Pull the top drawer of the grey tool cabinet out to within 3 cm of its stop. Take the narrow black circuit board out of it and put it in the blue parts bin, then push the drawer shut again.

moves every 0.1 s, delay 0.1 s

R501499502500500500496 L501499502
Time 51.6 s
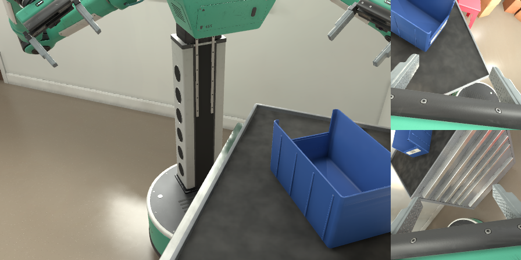C534 R434584456565564458425544451110e375608547 L584586453434566465440482578110e656602541

R503503499500500499500
R507510494500501498491
R513520489501502493500 L500500501
R520529485503502488491
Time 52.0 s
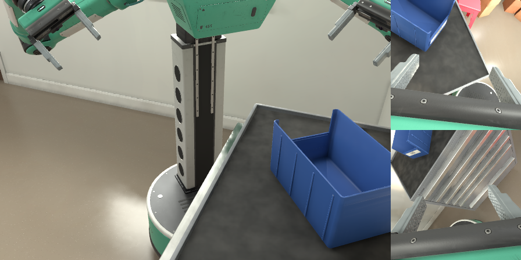C534 R436588453567561458426548452097e376610547 L584586453434566465440482578110e656602541

R523536483504503484500
R523539484505504482491
R525540484505504481500
R526539484505503481491
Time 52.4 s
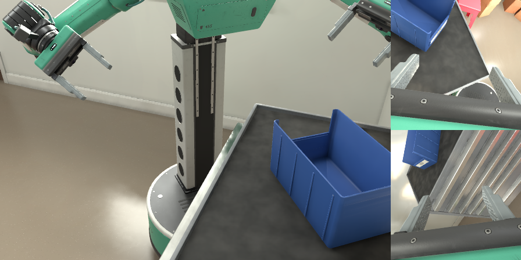C534 R446605446578545458439568460079e383619550 L584586453434566465440482578110e656602540

R528538482506502481500
R531537479508502482490
R533535477509502482500
R533535476509501483496
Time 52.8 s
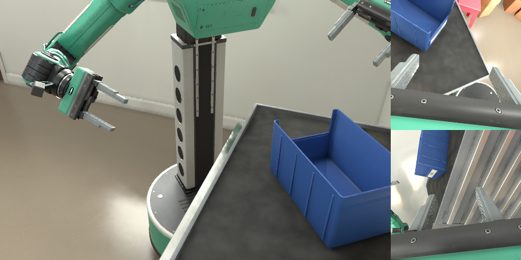C534 R459621436587527459459586469060e392631546 L584586453434566465440482578110e656602541

R534534475510501483500
R535533474511501483500
R535533473512500484500
R536532473512500485500
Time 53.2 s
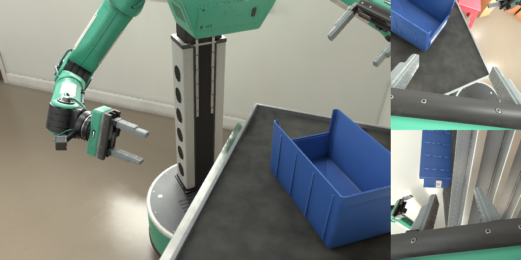C534 R473636425592511461482597483056e404642536 L584586453434566465440482578110e656602541

R536530473512500487500
R536527475511500489500
R532520479508501492500e533515478
R525512486504501496500
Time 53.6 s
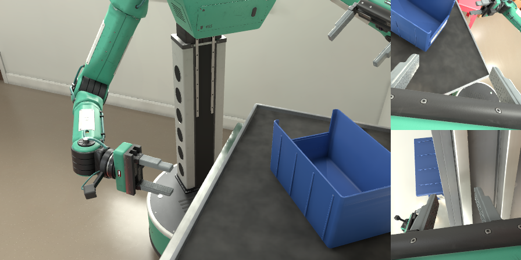C534 R488647414593500462499600498056e418649525 L584586453434566465440482578110e656602541

R515505493
R505501498
hold
R500499501
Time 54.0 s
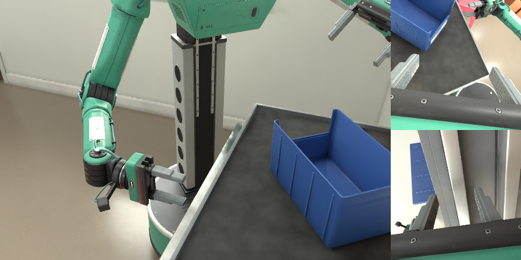C534 R492649412592500462500600499056e421651523 L584586453434566465440482578110e656602541

L500499501
hold
hold
R499498502
hold
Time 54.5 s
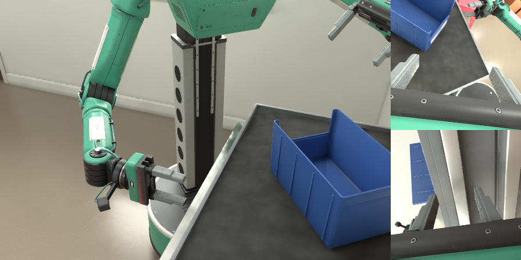C534 R492649412592500462500600499056e421651523 L584586453434566465440482578110e656602541

hold
R501499501500500500496
R507500499
R514500497501500499492
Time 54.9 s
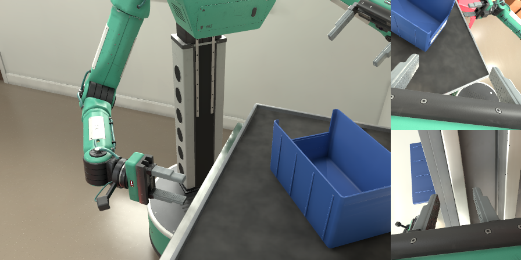C534 R493649412592500462500600499052e422651523 L584586453434566465440482578110e656602541

R522501493
R527501491500499500496
R525500492
R518500495
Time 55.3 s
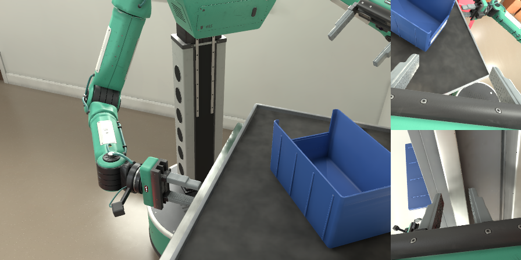C534 R503650408593500463500600500040e427652517 L584586453434566465440482578110e656602541

R509499498
hold
hold
R499499501500500500460
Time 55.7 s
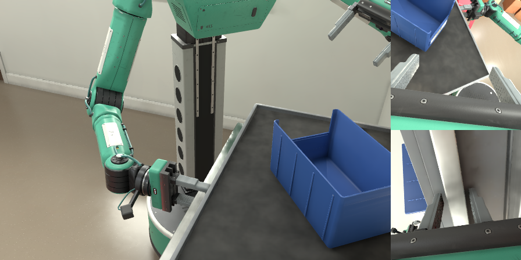C534 R506650407593500463500600500040e428652516 L584586453434566465440482578110e656602541

hold
hold
R500497501
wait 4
R500496501
hold
hold
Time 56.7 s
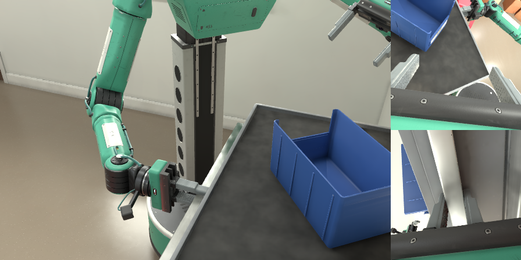C534 R506650407593500463500600500024e428652516 L584586453434566465440482578110e656602541

R496496503
R490496505
R481497509
R471498513
R459498517 L498498503
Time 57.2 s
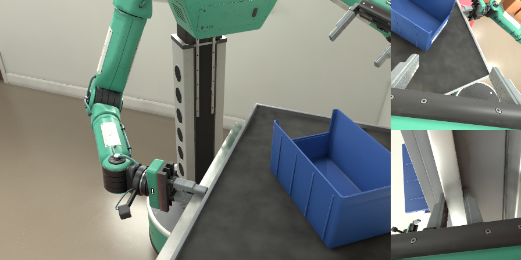C534 R502650409593500463500600500024e424651520 L585586453434566465440481578110e656602541

R451499520e479494522
R449499521e479493523
R450499521e479492522
R451499520e480492521
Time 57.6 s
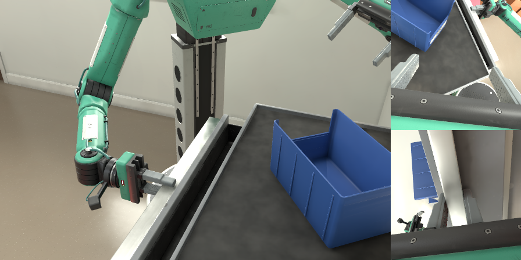C534 R481650417593500463501600500024e415648530 L584586453434566465440482578110e656602541

R451499520 L500499501
R450499521
R449500521
R450500521
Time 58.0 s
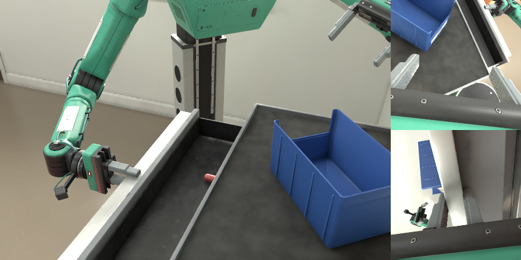C534 R461650425593499463501600500024e407644539 L584586453434566465440482578110e656602540

R450500521
R450500521
R450500520
R451500520e488489511
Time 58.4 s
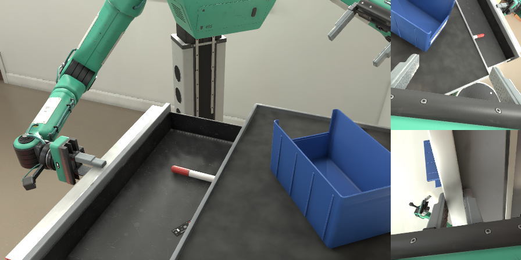C534 R440650434593499463501600500024e401639546 L584586453434566465440482578110e656602540

R454500519e489490509
R462500516e490491506
R472500512e492493504
R483501508e495495502 L501499502
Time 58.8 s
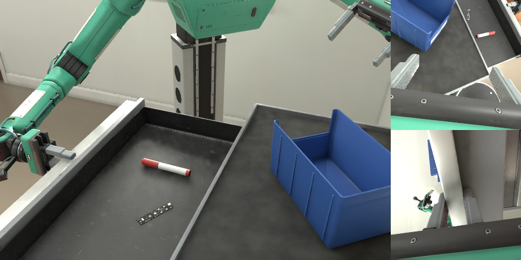C534 R422650441593499463501600500024e397635549 L584586453434566465440482578110e656602540

R490501505e497497501
R495501503e499499501
hold
hold
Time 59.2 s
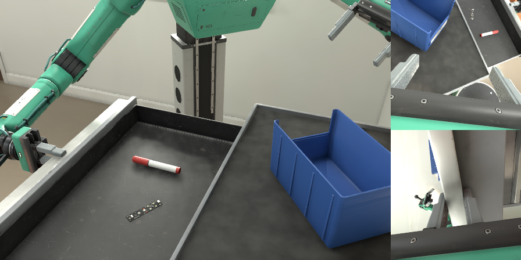C534 R418650442593499463501600500024e396635549 L584586453434566465440482578110e656602541

hold
R500499501500500500500
hold
hold
hold
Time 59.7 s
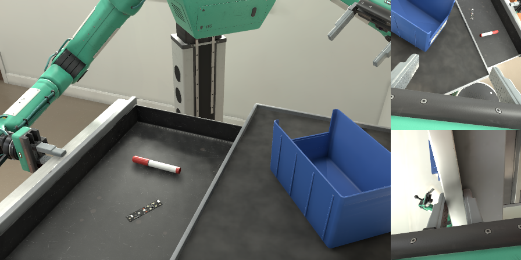C534 R418650442593499463501600500024e396635549 L584586453434566465440482578110e656602540

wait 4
R500499501500500500526
hold
hold
hold
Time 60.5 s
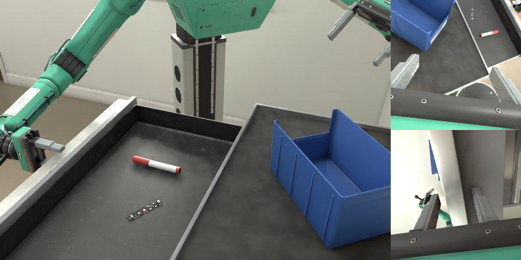C534 R418650442593499463501600500050e396635549 L584586453434566465440482578110e656602540

R499499502
R491499505500500501500
R482498511500501502500
R476493518500502504500
R477486524500504506500
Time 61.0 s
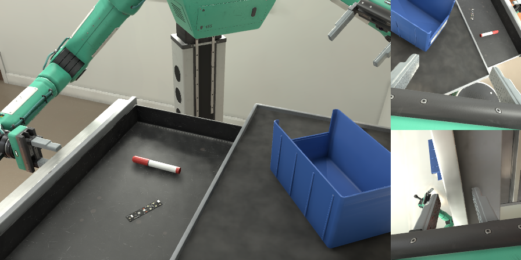C534 R413649445592501462499600500050e394632553 L584586453434566465440482578110e656602541

R490478527499506510500
R505473527499508513500
R517471523499510514500
R524473518499511515500
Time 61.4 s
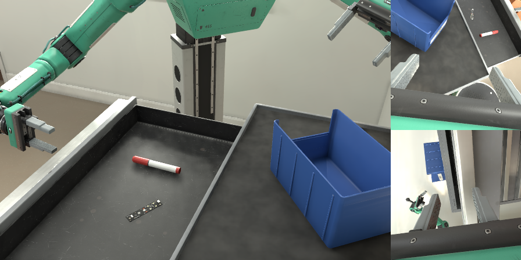C534 R411640456587515453483599501050e393625571 L584586453434566465440482578110e656602541

R530477510500511515500
R533482503501512515497e503487526
R533488495502512514500e506498512
R533494489503512514500e503502501
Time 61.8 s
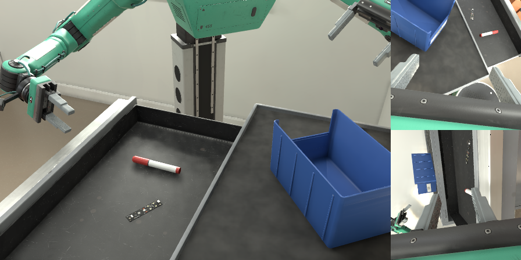C534 R423632458572535440462592507047e395620583 L584586453434566465440482578110e656602540

R530499484504511513500e500507489
R527503481505511514500e494507480
R524505480505511514500e489505472
R521506481506511514497
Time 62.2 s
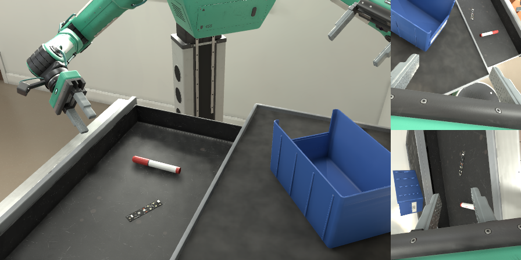C534 R437633449550554433445580523047e393622575 L584586453434566465440482578110e656602540

R519507481506511514500
R517508480507511514500
R515509480508511514500
R514509481508511514500
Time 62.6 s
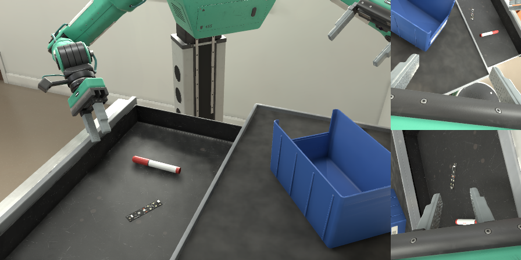C534 R444636442530567433436567538044e391628556 L584586453434566465440482578110e656602540

R513509482508511514500
R513508483508511514500
R512508484508510514500
R512508485509509514500e508497436
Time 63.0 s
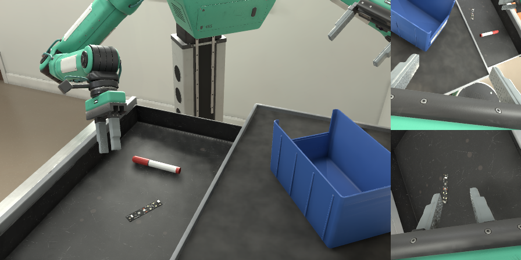C534 R450641433502580440431545557044e392631530 L584586453434566465440482578110e656602540

R513509485509509514500e506487432
R512509486509509514500e505480432
R511510487509509514500e511481436
R512510486510509513500e520486442
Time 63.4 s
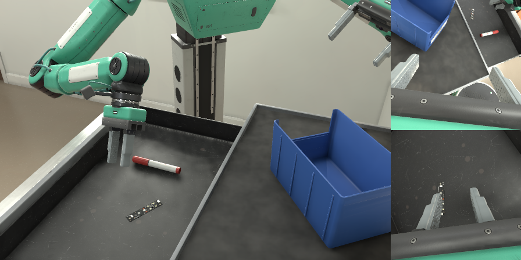C534 R454645426480585451432524569044e394624503 L584586453434566465440482578110e656602541

R515512484510509513500e530492445
R519516481509508513500e535494450
R523523477506504509500e531493459
R523527477e523490467
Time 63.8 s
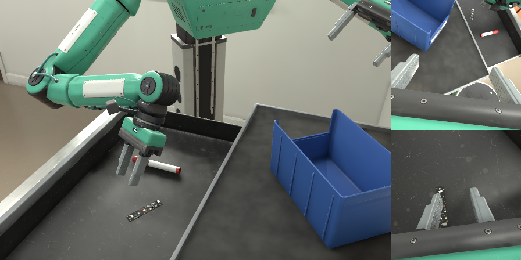C534 R461651418459584466439502579044e406621482 L584586453434566465440482578110e656602541

R516526485501500500500e512491479
R508519494e505493489
R503510499e502496495
Re501499498
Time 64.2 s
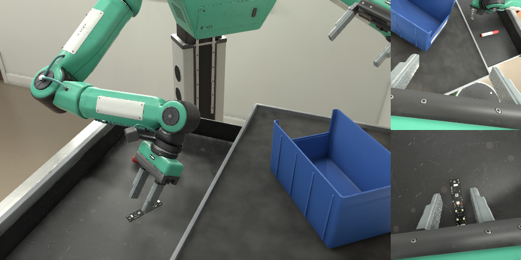C534 R467661412457584468439499579044e409618476 L584586453434566465440482578110e656602541

R500500501
hold
hold
R501501502499500500500e501498498
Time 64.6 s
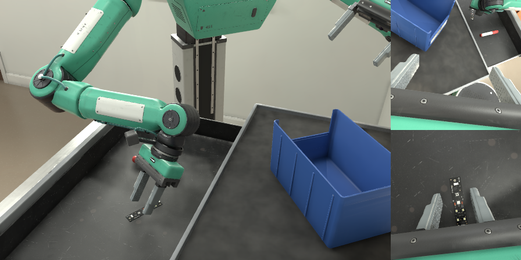C534 R467661412457584468439500579044e409617476 L584586453434566465440482578110e656602541

R501503503499499501500e500496497
R501504503e499494496
R501504503e499495496
R500504502e499495497
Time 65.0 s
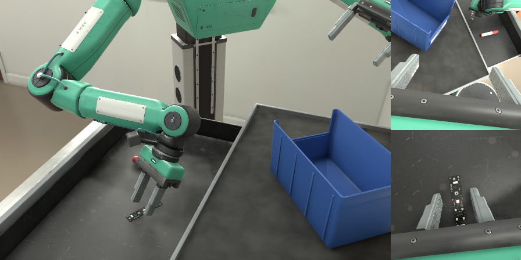C534 R467663413457584466438500579044e408615475 L584586453434566465440482578110e656602541

R500504501e499495497
R500503501e500495496
R500504501e500496496
R500505501e500496496
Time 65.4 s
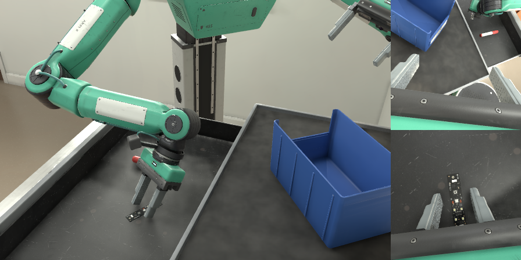C534 R467665413457584466438500579044e408613473 L584586453434566465440482578110e656602541

R500499501e502502500
hold
hold
hold
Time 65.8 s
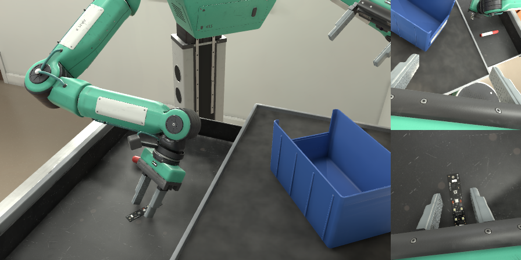C534 R467665413457584467438499579044e408613474 L584586453434566465440482578110e656602541

hold
hold
R500500501500500500488
R500500501500500500460e500496497
R501500501499499499468
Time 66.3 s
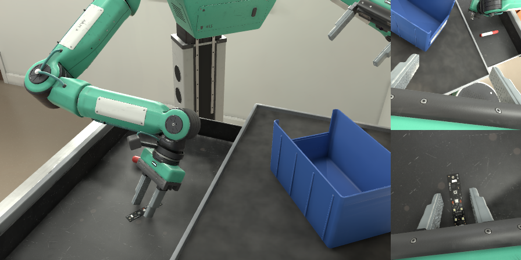C534 R467665414457584467438499579019e407612473 L584586453434566465440482578110e656602541

hold
R500500501500500500500
hold
hold
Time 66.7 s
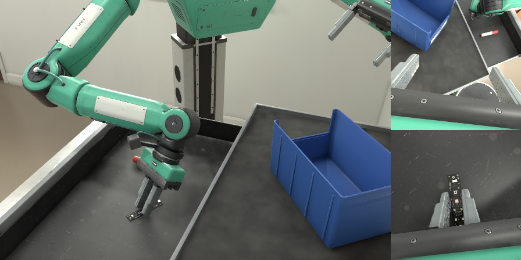C534 R467665413457584466438500578019e407612473 L584586453434566465440482578110e656602541

R500493501e500493495
R501484501e499484489
R506470500500499501500e501474481
R513460500501497503500e507468475
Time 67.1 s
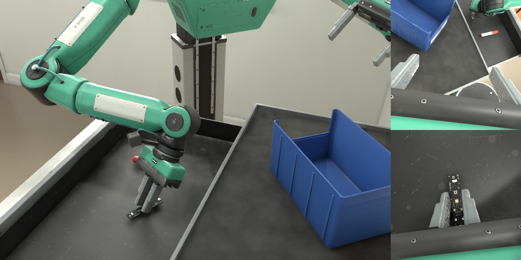C534 R468661413457584466438500578019e407606469 L584586453434566465440482578110e656602541

R524455498502495505500e519467469
R533457496504494506500e530467465
R539458494504492507500e537466464
R539459494504490507500e538464468
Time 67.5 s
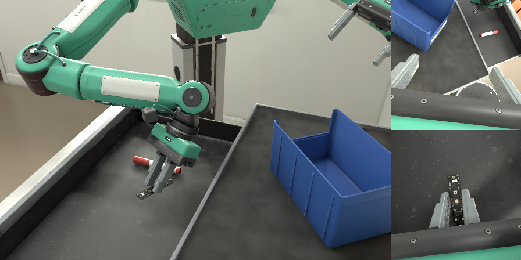C534 R479643411454582465432493573019e417591455 L584586453434566465440482578110e656602541

R540459494505489506500e537459471
R540458494505488504500e536454475
R539457493504487502500e533450480
R539457493504486501500e530449485
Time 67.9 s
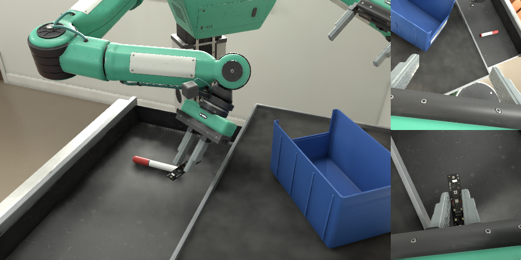C534 R496626408454580463422482559019e431572444 L584586453434566465440482578110e656602541

R540458493504484500500e529448489 Le500499500
R542459492503482498500e526448494
R543464492502482497500e523461497
R544468492501481496500
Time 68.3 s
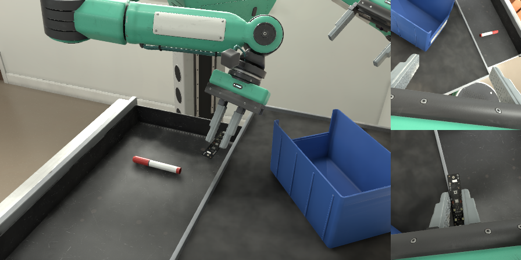C534 R513609403464583457410480539019e442552441 L584586453434566465440482578110e656603540

R545474492501481495500
R544481492501481494500
R544486492500481494500
R544490492499481494500
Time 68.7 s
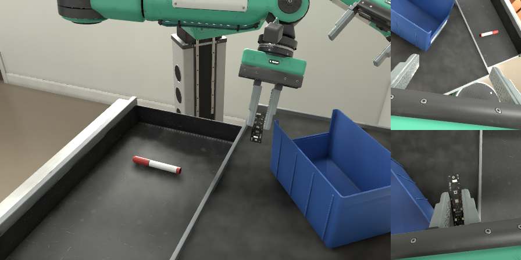C534 R532599399482586452402487512019e450548440 L584586453434566465440482578110e656602540

R544495493498481494500e517509497
R543499493498482493500e516513497
R544503493498483493500
R543505493498484494500
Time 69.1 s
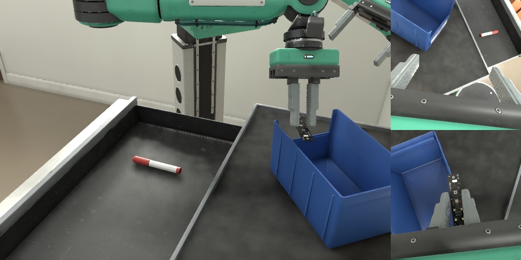C534 R551598395504585448401496486019e457552439 L584586453434566465440482578110e656602541

R535505495499489496500
R525505497499494498500
R512502499
R503501500
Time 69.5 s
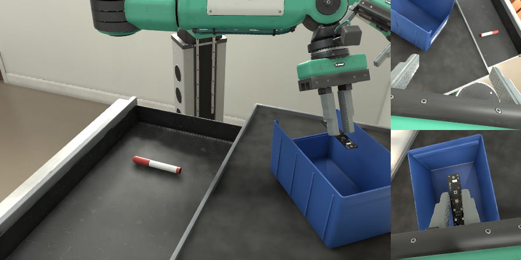C534 R565600393515584448404499472019e464554439 L584586453434566465440482578110e656602541

R499499501500500499500
hold
R499500501
R499507501500499500500
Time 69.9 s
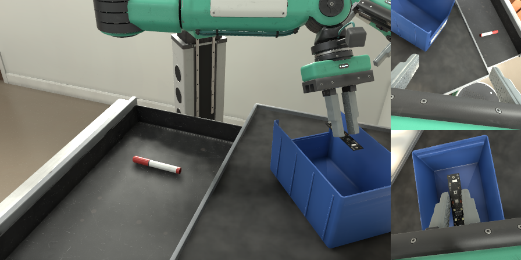C534 R565600393516584448404500471019e464554439 L584586453434566465440482578110e656602541

R499516501
R498530501500499500500
R498540501500499500500
R499548501
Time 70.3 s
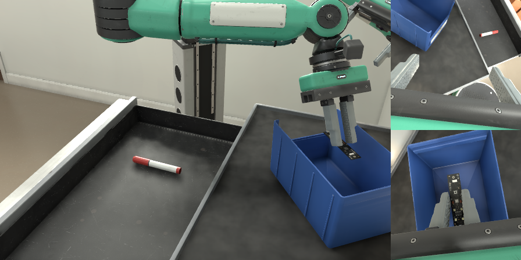C534 R565610393516584449405500470019e463560439 L584586453434566465440482578110e656602541

R499550501e503525501
R499546501e505521501
R500538501
R500527502
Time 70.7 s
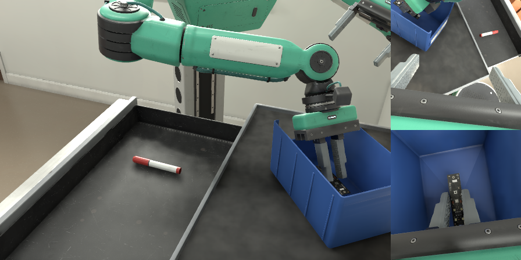C534 R564630393516584448405500470019e464569439 L584586453434566465440482578110e656602541

R500515501
R499506501
hold
R499499501
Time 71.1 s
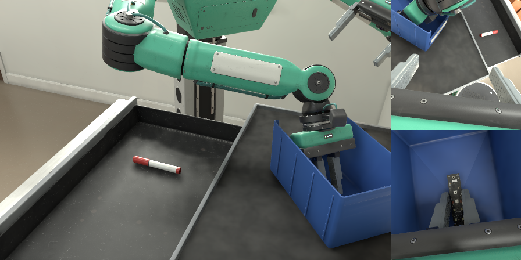C534 R565636393516584448405500470019e465572439 L584586453434566465440482578110e656602541

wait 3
R498499501
R498500501
hold
hold
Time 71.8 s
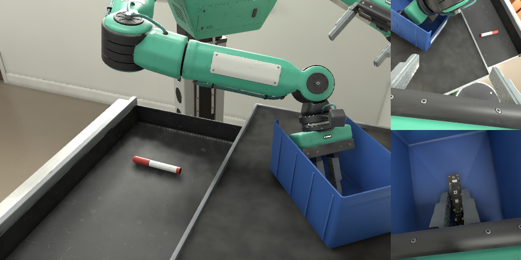C534 R564636393516584448405500470019e465572439 L584586453434566465440482578110e656602541

hold
R500500501
R499501501
R499503501
R499504501
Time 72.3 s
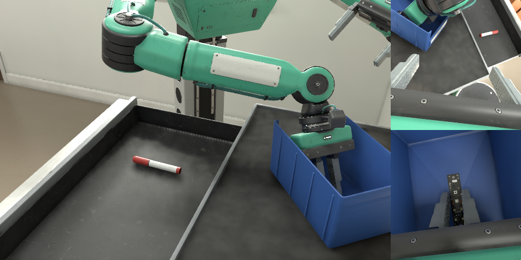C534 R564637393516584448405500470019e465572439 L584586453434566465440482578110e656602541

R499499501
hold
hold
hold
